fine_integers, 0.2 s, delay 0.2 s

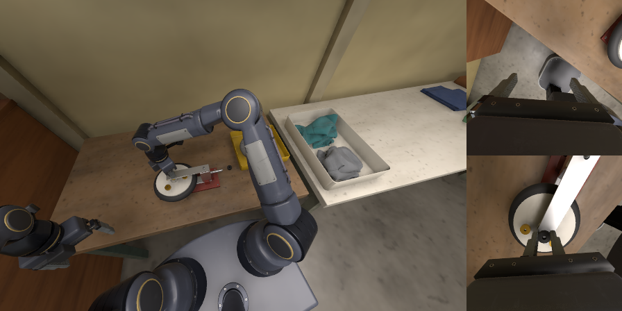R 454 93 927, 0 0 -100, -93 -38 0, 24. L 252 338 991, 0 0 -100, 36 -93 0, 110. Base. Camera 40 -27 1509, 55 -23 -80, -38 -92 0
45361,9280,92710,26074,-17515,67,2420,25193,33807,99135,30885,5676,69,11000,0,0,0

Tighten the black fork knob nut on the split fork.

45261,9343,92526,30157,-8715,46,3620,25197,33814,99129,30881,5675,62,11000,0,4,1
